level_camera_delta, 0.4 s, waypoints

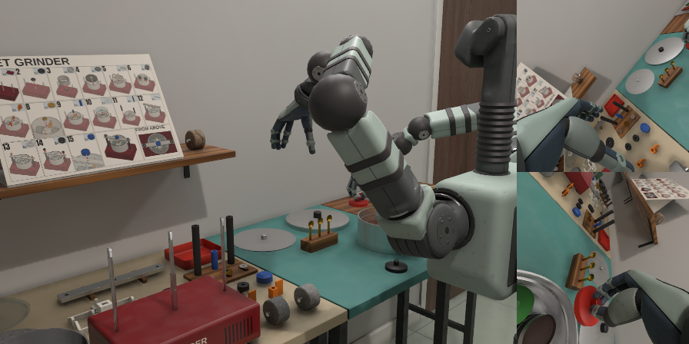R 299 427 1466, -10 97 24, -99 -8 -9, 7, tips 12 30 104, 20 49 105, 5 50 105, -8 36 47. L 82 203 1113, 0 100 0, 64 0 -77, 81, tips 13 10 103, 18 -89 104, 3 -89 105, -11 -90 102. Base. Camera 573, -1 23 97, 100 2 0

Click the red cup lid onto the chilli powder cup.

R582513548499494500493t500509497i499494498m500496499r500501500 L500500500500500500500
